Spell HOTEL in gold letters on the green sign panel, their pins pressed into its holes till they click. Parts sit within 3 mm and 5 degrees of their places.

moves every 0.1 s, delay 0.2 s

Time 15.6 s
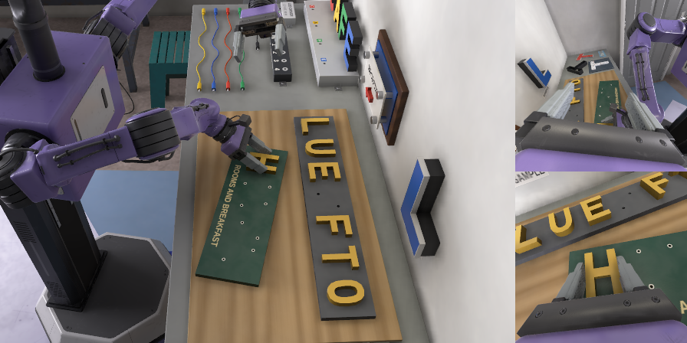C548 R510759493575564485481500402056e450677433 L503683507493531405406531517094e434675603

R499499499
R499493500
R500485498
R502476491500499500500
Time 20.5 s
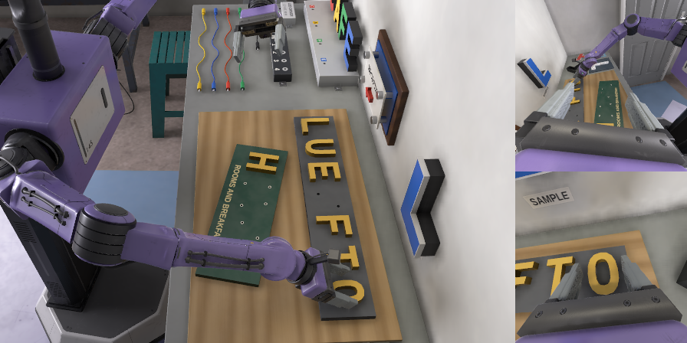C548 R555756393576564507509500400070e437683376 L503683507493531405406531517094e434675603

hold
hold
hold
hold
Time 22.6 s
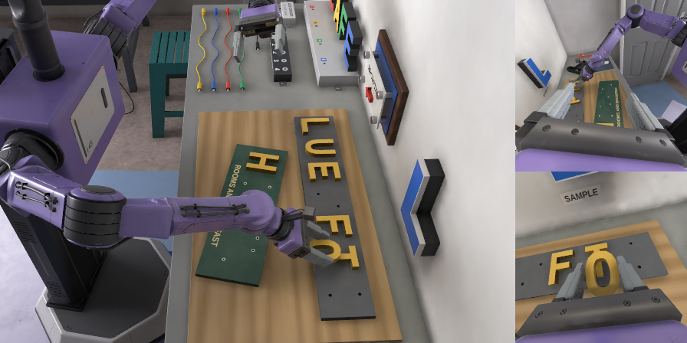C548 R543748413576565502502500400057e435672378 L503683507493531405406531517094e434675603

R461500565500506500500
R461500563500507500500
R461500563500506500500
R463501560500506500500
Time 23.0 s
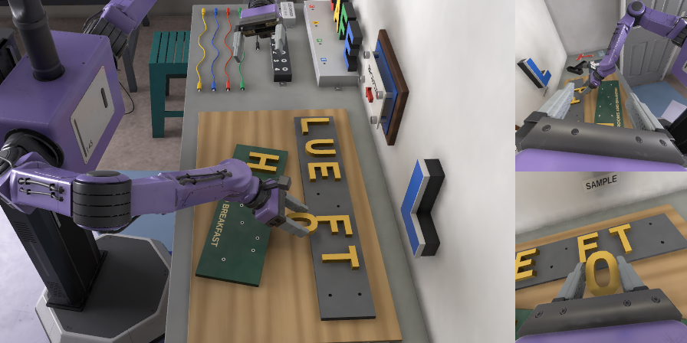C548 R532748432577564497496500400057e438668385 L503683507493531405406531517094e434675603

R465501556500505500500
R468502551500505500500
R471504546500505500500
R474506541500504500500
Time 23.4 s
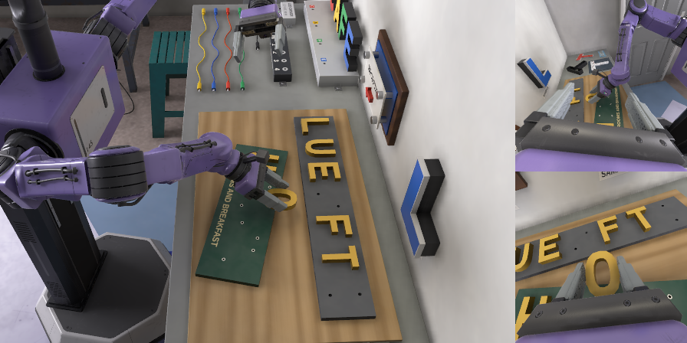C548 R519748453576564491488500401057e443665397 L503683507493531405406531517094e434675603

R477509536500504500500
R481510530
R484510525500502500500
R487509519500502500500
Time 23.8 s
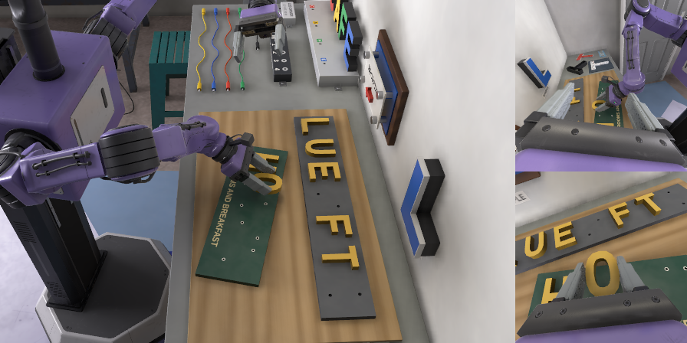C548 R511749466576564488484500401057e446665409 L503683507493531405406531517094e434675603

R490507515
R493505510
hold
hold
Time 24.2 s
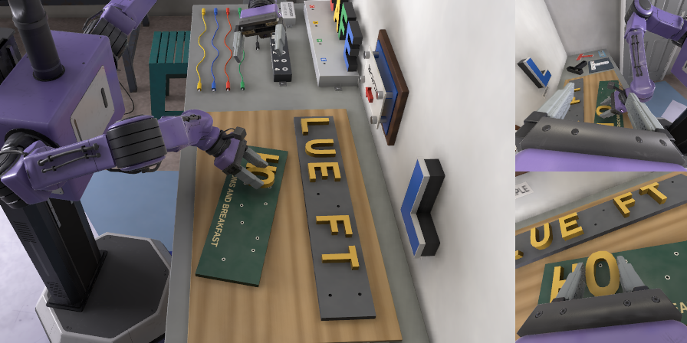C548 R507752473575564486481500402057e447666416 L503683507493531405406531517094e434675603

hold
R499501500
hold
hold
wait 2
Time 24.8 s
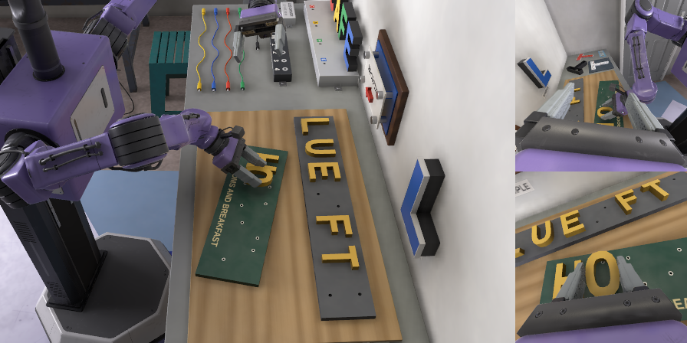C548 R506753475575564486481500402057e448667417 L503683507493531405406531517094e434675603

R500500499
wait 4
R499504500
R499507499
R499510500
R499511500
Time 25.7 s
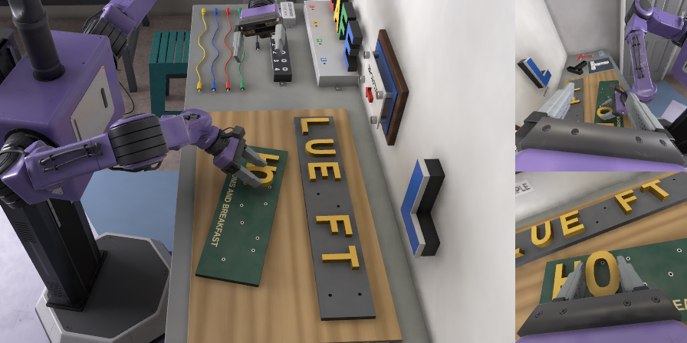C548 R506753474575564486481500402057e448667417 L503683507493531405406531517094e434675603

R499511500
R499510500
R499511500
R499511500
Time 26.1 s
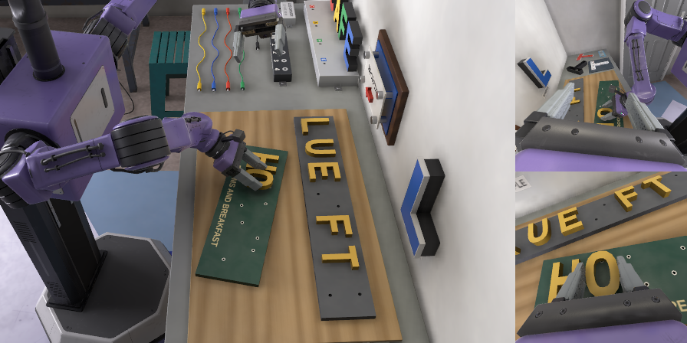C548 R506756474575564486481500402057e448669418 L503683507493531405406531517094e434675603

R499513500
R499513500
R499513500
R499516499500500502500
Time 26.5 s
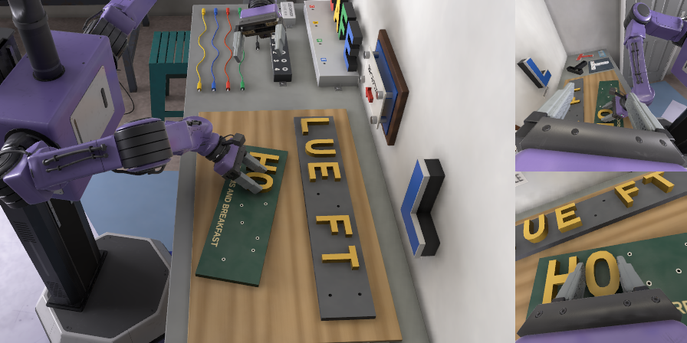C548 R506759474575564486481500402057e449671419 L503683507493531405406531517094e434675603

R499518499
R500519499
hold
hold
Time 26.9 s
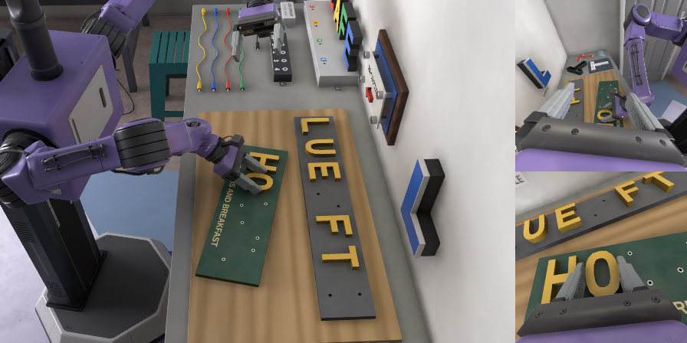C548 R506759474576563485481500402057e450672419 L502682507493531405406531517094e434675603

R500513499500500502500
R499507500
R499503500e499498501
R499500500
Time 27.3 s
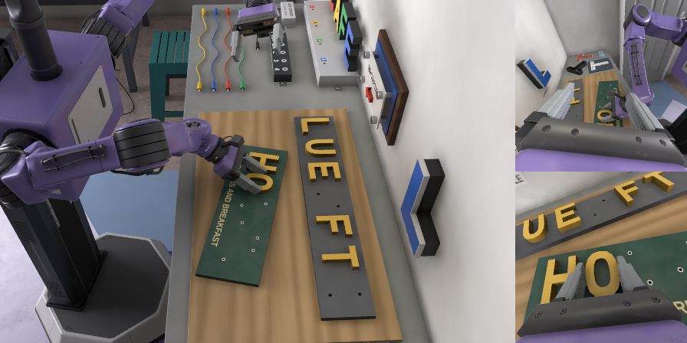C548 R506759474576563485481500402057e450672419 L502682507493531405406531517094e434675603

R499499500500500501500
hold
hold
hold
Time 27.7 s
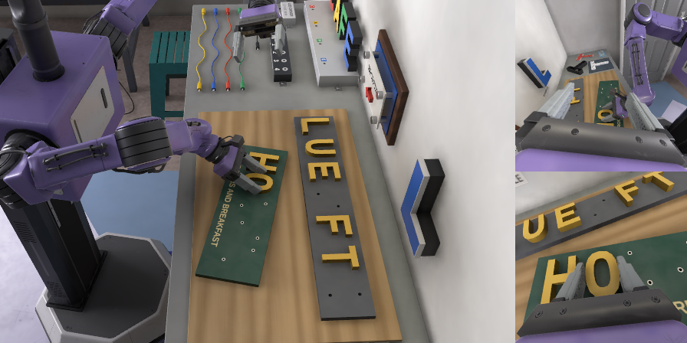C548 R506759474576563485481500402057e449671420 L503683507493531405406531517094e434675603

R499499500500500501510
R499499500500500501509
hold
R499499500
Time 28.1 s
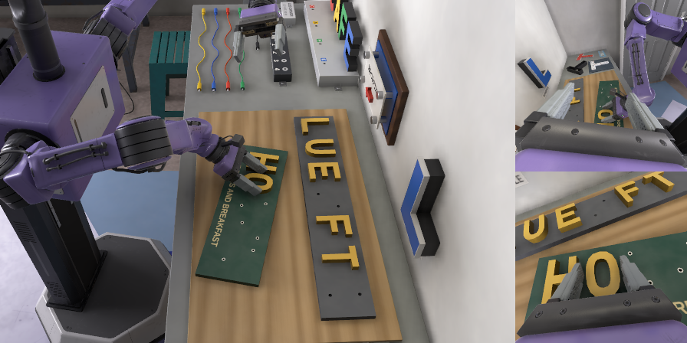C548 R506759474576563485481500402066e449670420 L503683507493531405406531517094e434675603

R499493500
R500485498
R505476492500499500500
R512470483500498500500
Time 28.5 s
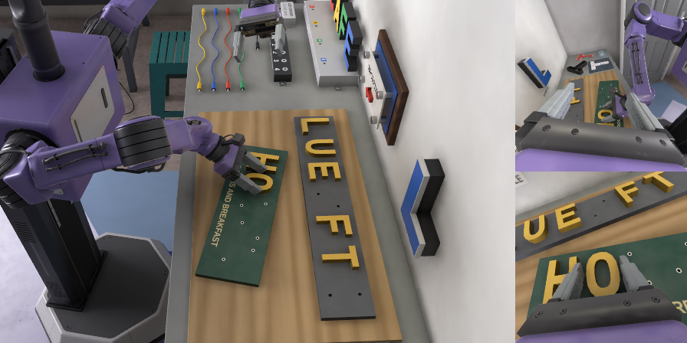C548 R506758474575564485481500402066e449670419 L503683507493531405406531517094e434675603

R523475469500496500500
R533484456500495501500
R540492446500494501500
R543497442500494501500
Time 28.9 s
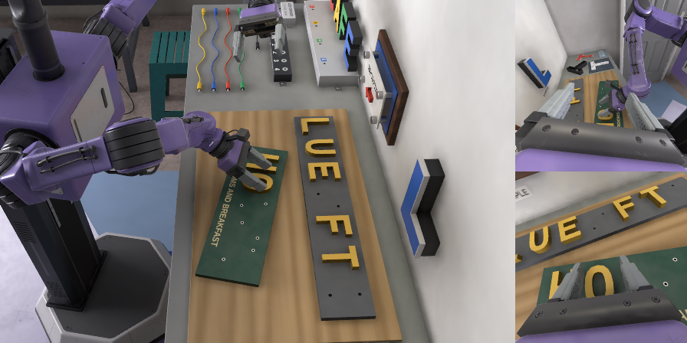C548 R511750469576564487483500401066e447666413 L503683508493531405406531517094e434675603

R544499441500493500500
R544499440500493500500
R544499440500493500500
R544500440500493500500e491514469
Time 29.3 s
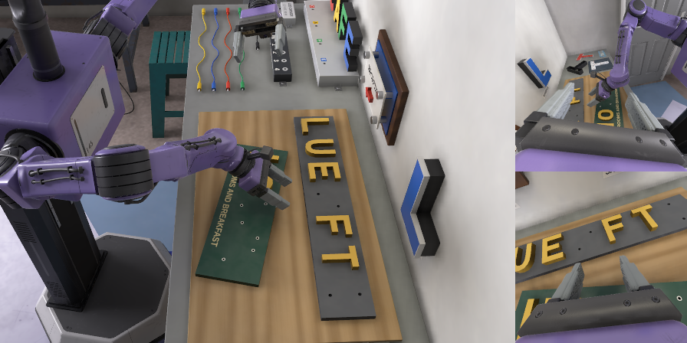C548 R524748452576565492490500401066e444667398 L503683507493531405406531517094e434675603

R543500441500493500500
R542501443500494500500
R538503448500494500500
R535506455500495500500
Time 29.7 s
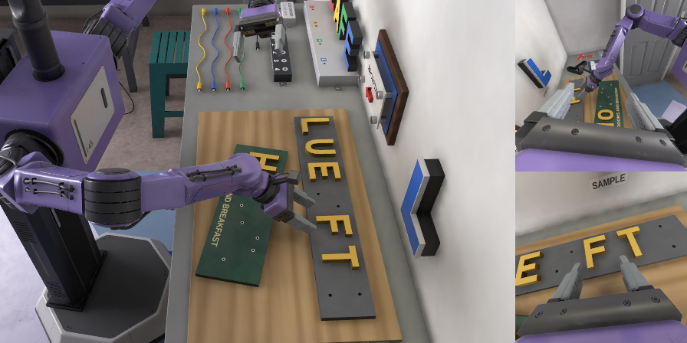C548 R538748435576566498497500400066e441671388 L503683507493531405406531517094e434675603

R530508463500496499500
R524510470500497499500
R518509478500498499500
R512508484500498500500
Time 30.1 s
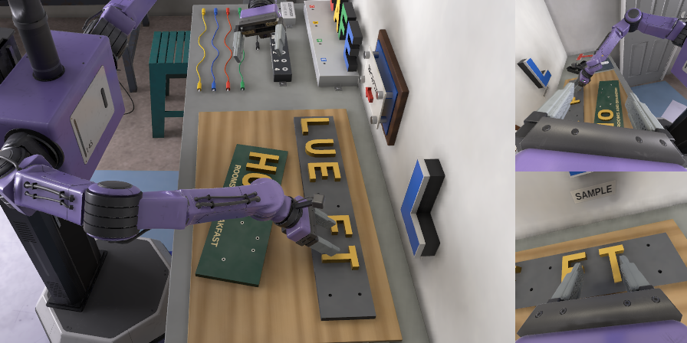C548 R549750421575566502503500400066e441676384 L503683507493531405406531517094e434675603

R507505491
hold
hold
hold
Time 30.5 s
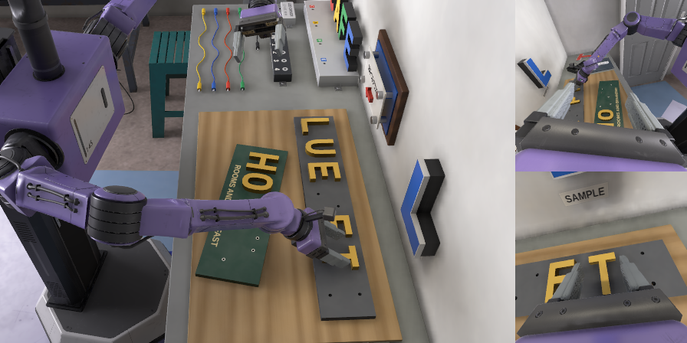C548 R554752416575566503505500400066e442679384 L503683507493531405406531517094e434675603

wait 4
R498501501
hold
hold
hold
R499505500500500500463
R500509500
R502514500
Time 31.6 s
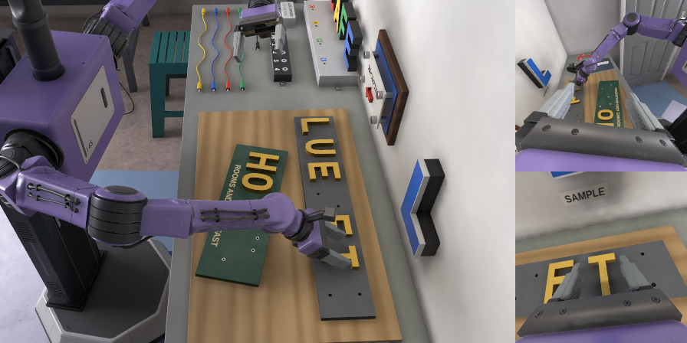C548 R554752416575566503505500400066e442679384 L503683507493531405406531517094e434675603

R503517501
R503516501
R502513500
R500509500
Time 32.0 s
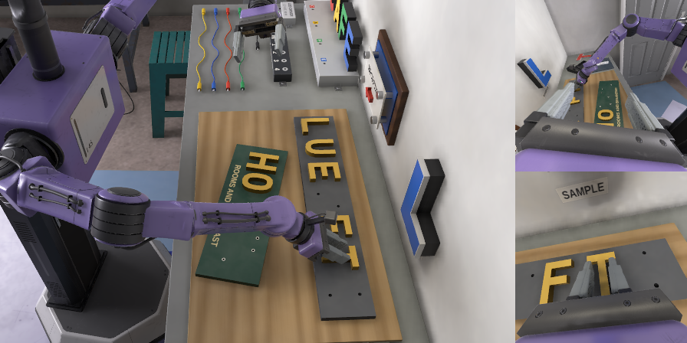C548 R554755416575566503505500400029e443682385 L503683507493531405406531517094e434675603

hold
hold
hold
hold
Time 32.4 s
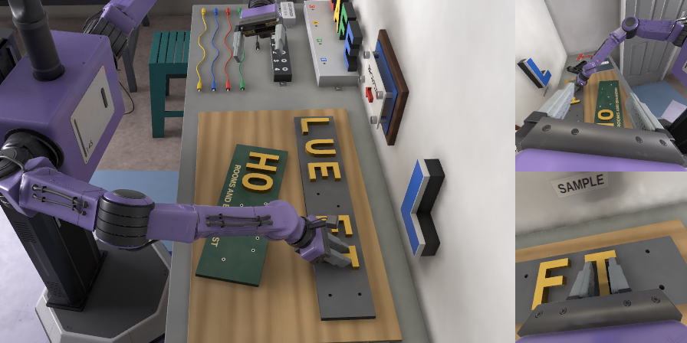C548 R556759416575566503505500400029e444684386 L503683507493531405406531517094e434675603

R498501500500500500471
hold
hold
hold
R498496500
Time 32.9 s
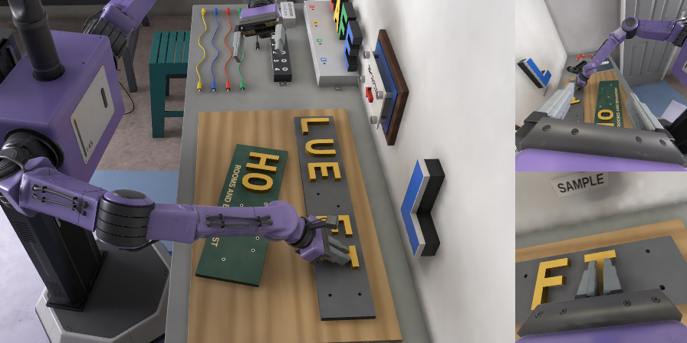C548 R556759416575566503505500400013e444684386 L503683507493531405406531517094e434675603

R498489500
R496479503
R490469507500501499500
R478468516500503499500
R463476527500505500500
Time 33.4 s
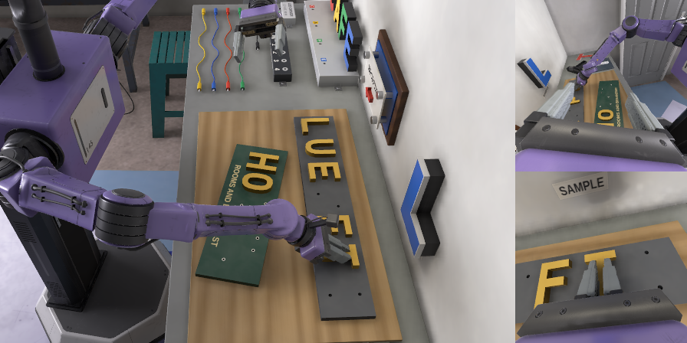C548 R555757416575566503505500400013e443682386 L503683507493531405406531517094e434675603

R451486538500506500500
R443494544500507500500
R440498547500508500500
R439500547500508500500e499480513
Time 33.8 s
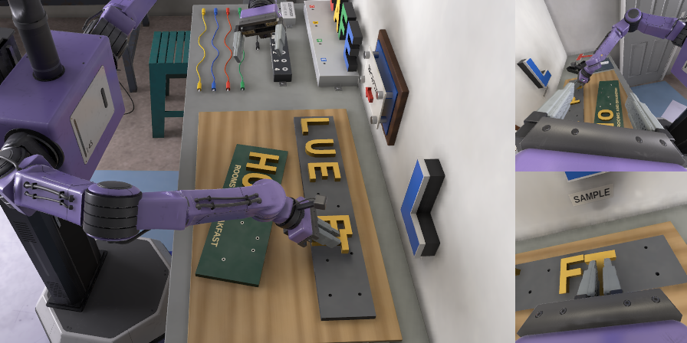C548 R547749422575566501501500400013e440675384 L503683507493531405406531517094e434675603

R440500546500508500500e502481518
R443500543500508500500e504482522
R447501540500507500500e505484523
R452503536500506500500
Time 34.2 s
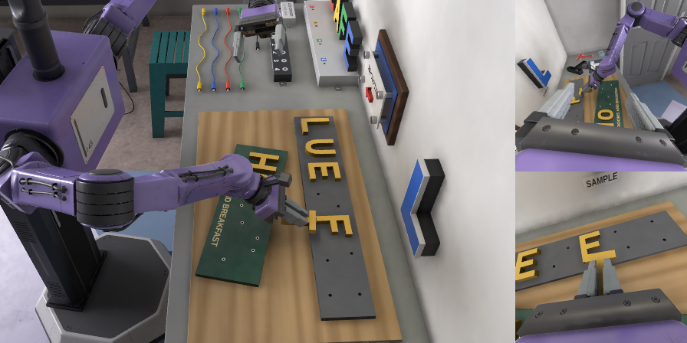C548 R529748436575566495493500400013e439668386 L503683507493531405406531517094e434675603

R457505532500506500500
R463507528500505500500
R469509523500504500500
R474510519500503500500
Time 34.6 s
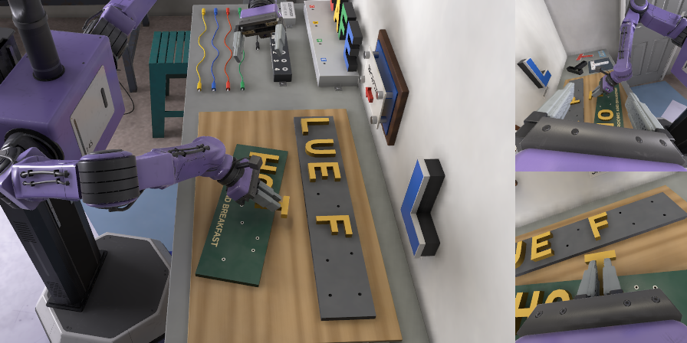C548 R516748446575566490487500401013e440664393 L503683507493531405406531517094e434675603

R480511515
R485510511500502500500
R490508507
R494505504
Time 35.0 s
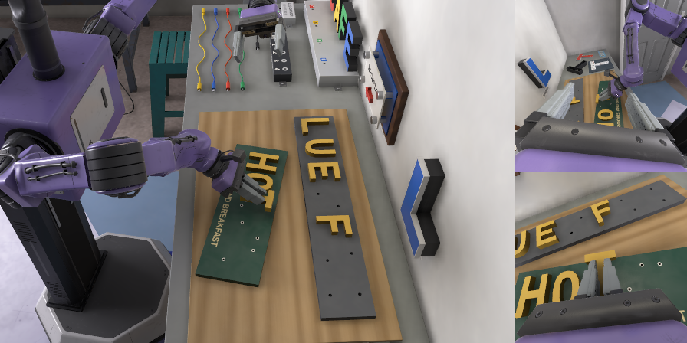C548 R506751454574566487482500402013e442663399 L503683507493531405406531517094e434675603

hold
hold
hold
R498504500
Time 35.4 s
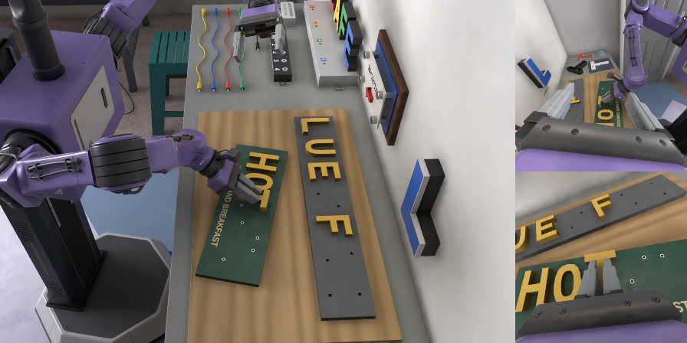C548 R504753456574566486481500402013e443664401 L503683507493531405406531517094e434675603

R497507501
R497510501
R498511500
R499511500
R499510500
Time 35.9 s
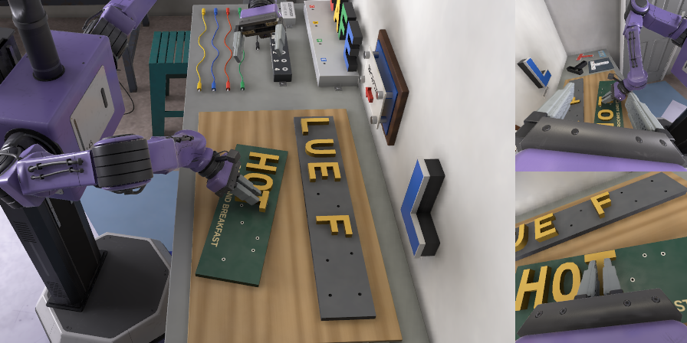C548 R503754456574566486481500402013e444665401 L503683507493531405406531517094e434675603

R499510500
R499511500
R498512500500500501500
R498514500
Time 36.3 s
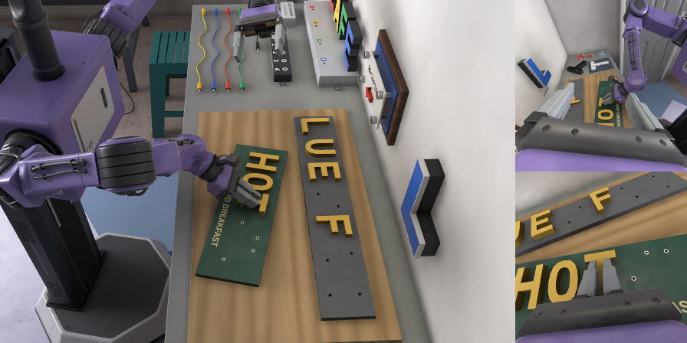C548 R503757456574565486481500402013e445666402 L503683507493531405406531517094e434675603

R498514501
R498515501
R498516501
R498518501501500502500
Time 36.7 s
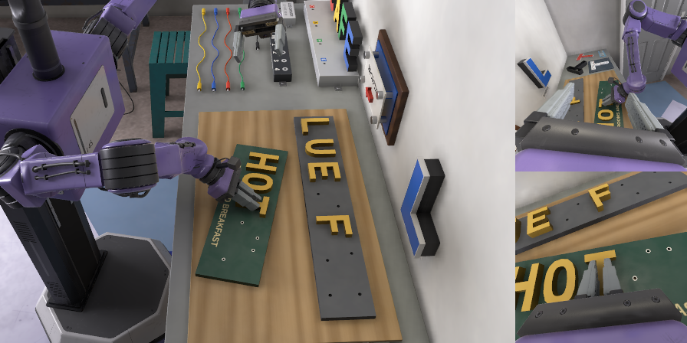C548 R504759456574566485481500402013e446668403 L503683507493531405406531517094e434675603

hold
hold
R498513501500500501500
R497507501
R497503501
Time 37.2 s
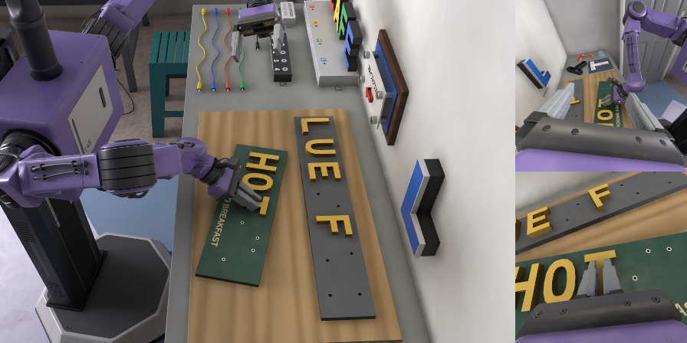C548 R504759456574566485481500402013e446668403 L502682507493531405406531517094e434675603

R497499501
hold
hold
hold
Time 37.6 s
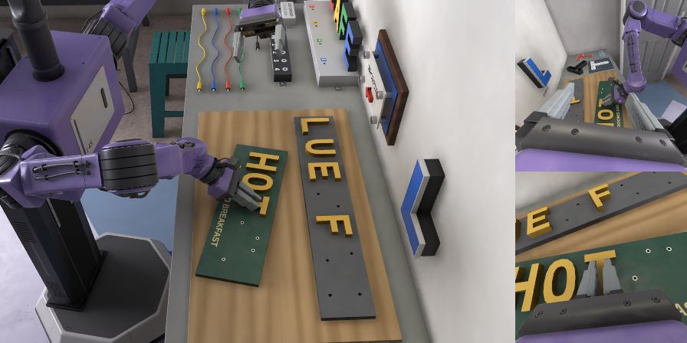C548 R504759456574566485481500402013e446668403 L503683507493531405406531517094e434675603

hold
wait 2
Le501490496
Le500484494
Le498478492
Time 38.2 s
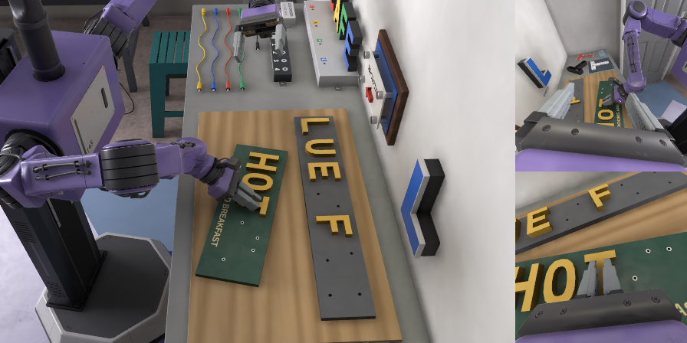C548 R504759456574566485481500402013e446668403 L503683507493531405406531517094e434675603

R497499501500500500516 L498501500500499500468e498479492
L500503499500497501500e499486494
L503507498500494502500e499494498
L508513494501489503500e499500500
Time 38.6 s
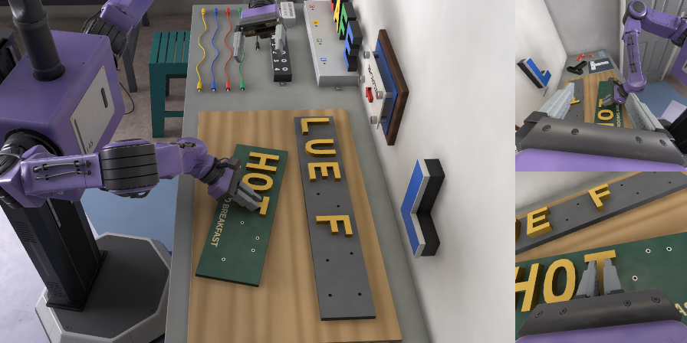C548 R503759456574566485481500402028e446668403 L503683507493531405406530517088e433670602

R500499500 L512519491501484505500
R500492500 L514523489502480506500
R499483498 L516525488502477507500
R497472490e487482486 L517527488502475507500
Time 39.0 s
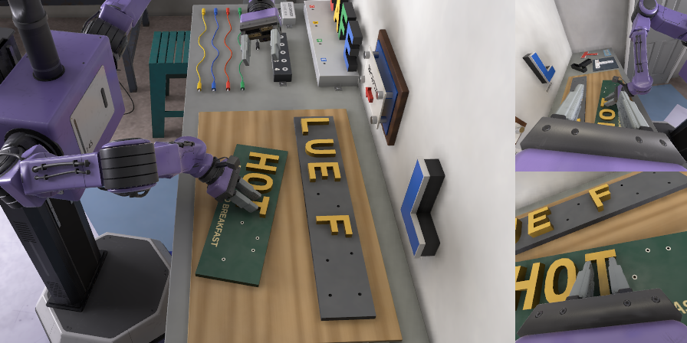C548 R503759456574566485481500402029e446668403 L505686506500531405404528509062e432669602

R496466478500501500500e480477477 L517528488502475507500
R495468459500503500500 L517528488502474507500
R493475443500505500500 L517528488502474508500
R491481432500506500500 L517528488501474508500
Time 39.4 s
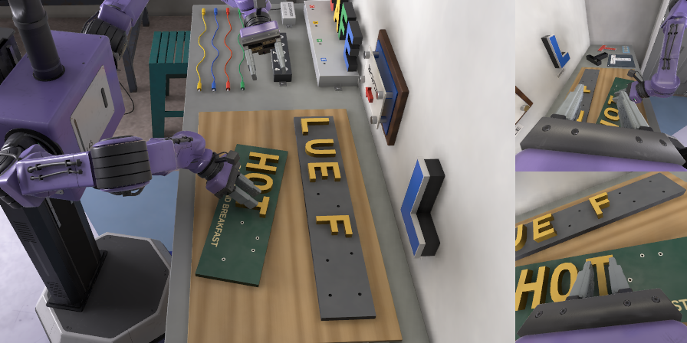C548 R503752454574566485481500402029e442663399 L511693502521534408403520486062e430668602

R490484427500507500500 L517528489502474508500
R490485425500507500500 L517528489501474507500
R490486425500507500500 L517529490502475507500
R490486425500507500500e448502454 L517529490502475507500
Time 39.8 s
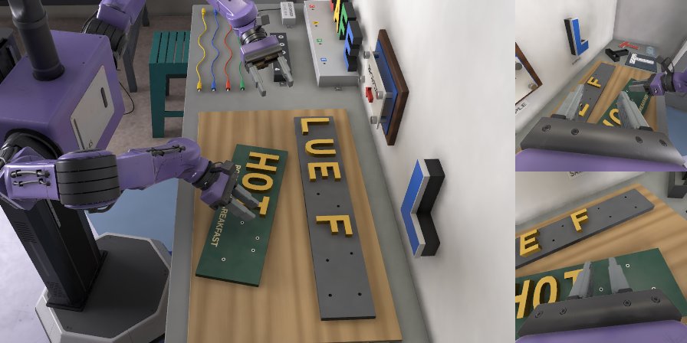C548 R501745435573566481475500403029e432658384 L517702498541538417409512461062e431662598

R490486425500507500500 L517529491502475508500
R490486425500508500500 L516529491502474508500
R490486425500507500500 L516529491502474508500
R490487427500507500500 L515529491502474507500
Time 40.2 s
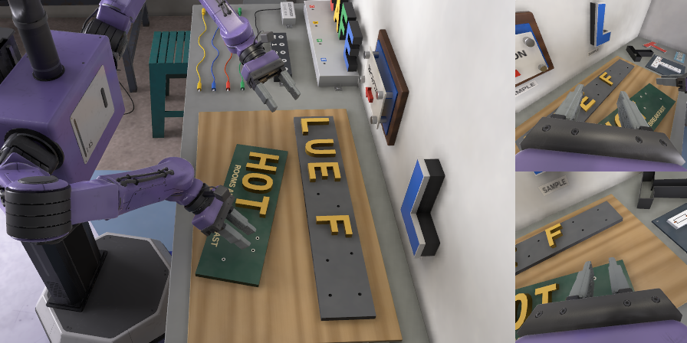C548 R499741415572566477470500405029e416658369 L522709496556542429419507441062e436653589

R490487429500507500500 L515529491502475507500
R491488435500507500500 L515529491502475507500
R492489442500506500500 L516530492502476507500
R493491452499505500500e472514490 L516530492502476507500
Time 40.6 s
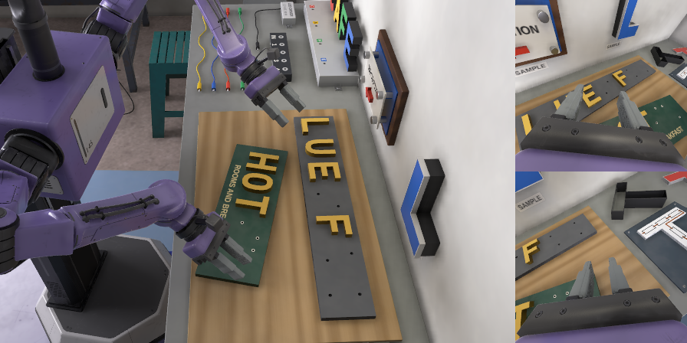C548 R497736390570566472462501407029e398664358 L527719492570550449440502420062e442646574

R494493460499504500500e479510494 L516531492501476507500
R495495470 L516532492501476507500
R496496477 L517532492501477507500
L519534493502477507500
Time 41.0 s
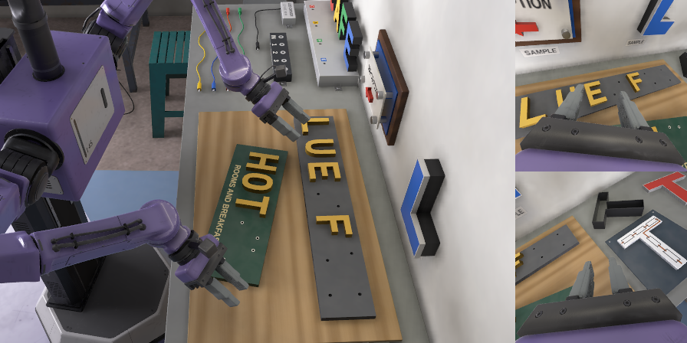C548 R495733374568566468457500410029e387670353 L533728490576556468462500408062e447642555

R498499492500501500500 L520535493502478507500
R498500497 L522537493502480506500
L523537494501482505500
L522534496501486504500e520534468
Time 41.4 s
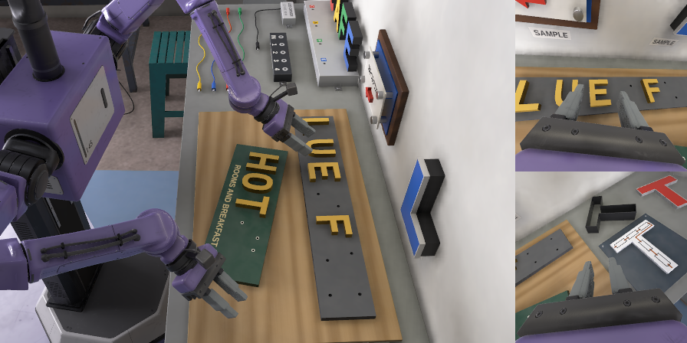C548 R494732368568566467456500410029e383671352 L539738488577562488486499401062e452645537

L521530498500490503500e518532477
L517523499
L513517500
L507510500500499500500
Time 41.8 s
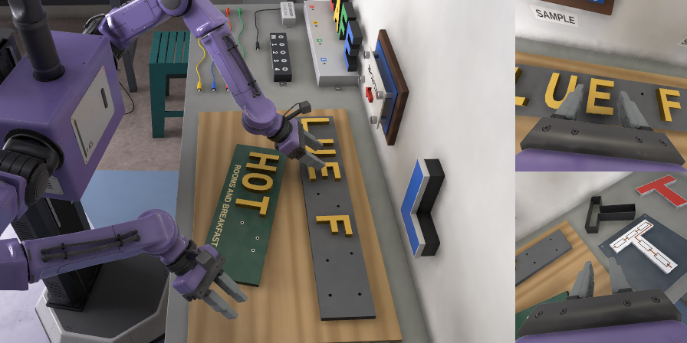C548 R495732368567566467456500410029e383671352 L545747486575566501501500400062e457654526

hold
hold
hold
hold
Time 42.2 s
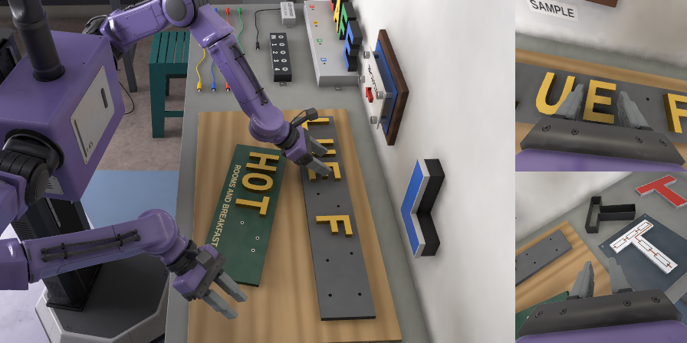C548 R495732368567566467456500410029e383671352 L550752486574567503505500400062e460659524

hold
hold
R498500499
L498500501
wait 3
L501505501
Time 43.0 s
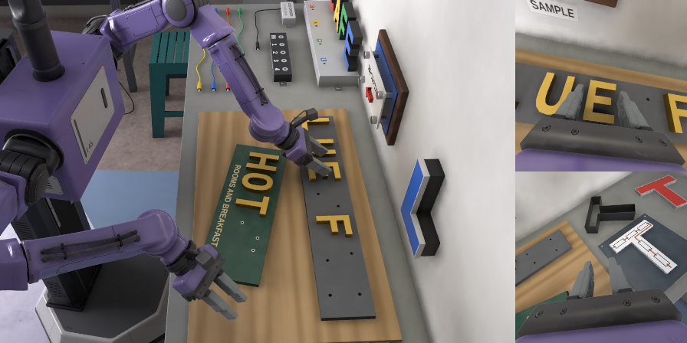C548 R494732368567566467456500410029e383672352 L550752486574567503505500400062e460659524

L502509501
L504515501
L504517501
L503516501
L503513501
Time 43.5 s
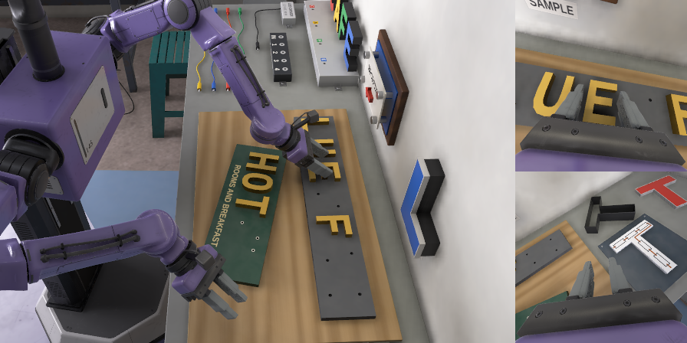C548 R494732368567566467456500410029e383672352 L551755486574567503505500400062e461660524

hold
hold
hold
hold
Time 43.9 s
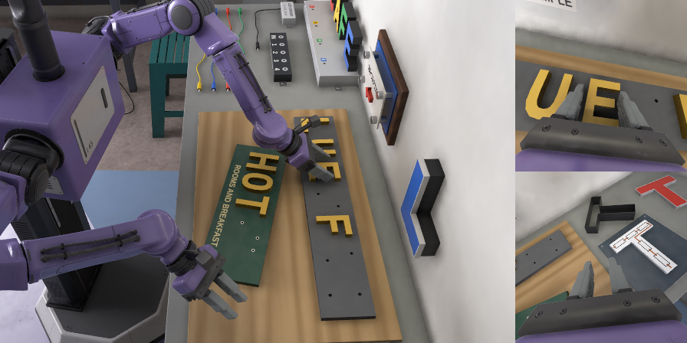C548 R494732368567566467456500410029e383672352 L552758486574567503505500400062e463663523

hold
L499501500500500500460
L499501500500500500460
L498501500500500500460
L498501500500500500490
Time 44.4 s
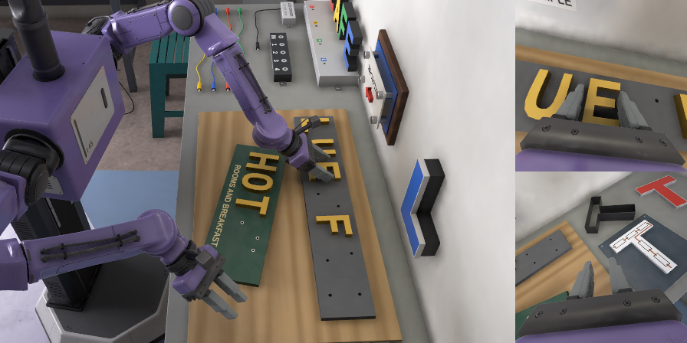C548 R494732368567566467456500410029e383672352 L552759486574567503505500400049e463664523

L498497501500500500490
L499490501500500500490
L497480499
L493470495500501500500
L483469487500502500500
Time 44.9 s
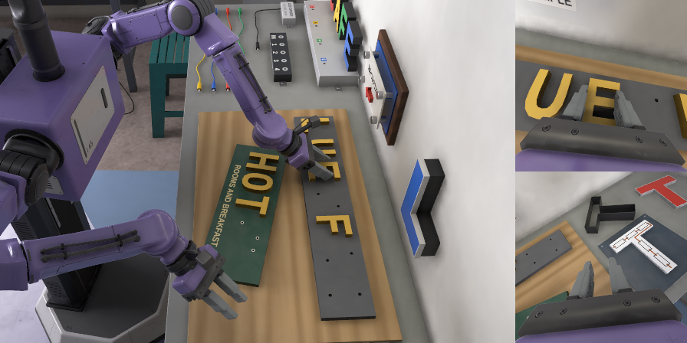C548 R494732368567566467456500410029e383672352 L552758486574567503505500400048e463663523

L469476475500504500500e484479491
L457485463500505500500
L449493456500506500500
L446498452500507500500
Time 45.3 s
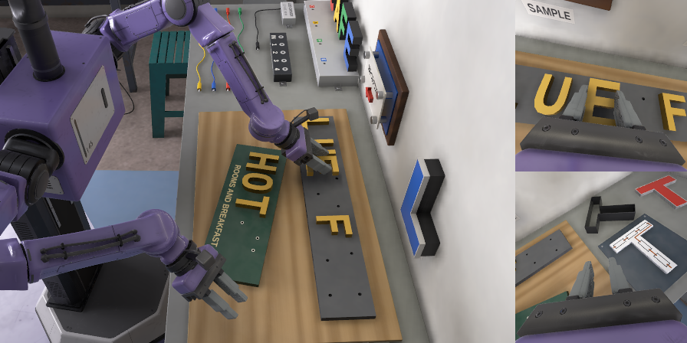C548 R494732368567566467455500410029e383671352 L548750483574567502503500400048e459657524

L444500451500507500500e488495483
L444501452500507500500e491498486
L445501453500507500500e497502490
L448501455500507500500e501505492
